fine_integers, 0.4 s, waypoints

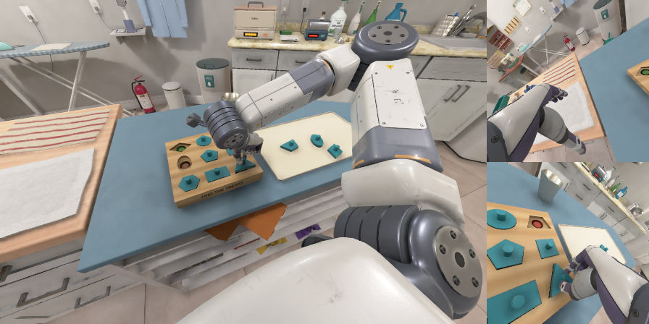R 429 -238 1015, 0 0 -100, 53 -85 0, 6, tips 15 32 124, 16 60 126, 7 45 64, -10 42 57, -21 42 52. L 524 219 1253, 0 0 -100, -100 0 0, 96, tips 15 12 123, 21 -106 124, 4 -106 125, -13 -107 122, -28 -104 102. Base. Camera 117 -43 1392, 58 -37 -73, -53 -84 0
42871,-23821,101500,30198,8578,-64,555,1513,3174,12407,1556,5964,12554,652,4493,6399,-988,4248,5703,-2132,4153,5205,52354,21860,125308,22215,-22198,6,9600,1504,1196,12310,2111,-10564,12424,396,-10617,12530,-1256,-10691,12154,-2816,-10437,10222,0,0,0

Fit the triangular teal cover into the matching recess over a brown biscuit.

42904,-23846,100361,30197,8581,-45,1422,1499,2514,12433,1512,6658,12573,650,4547,6549,-994,4262,5846,-2103,4112,5262,52353,21846,125315,22216,-22200,6,9600,1501,1196,12309,2112,-10563,12425,396,-10617,12530,-1257,-10691,12154,-2817,-10436,10223,-1,0,-4
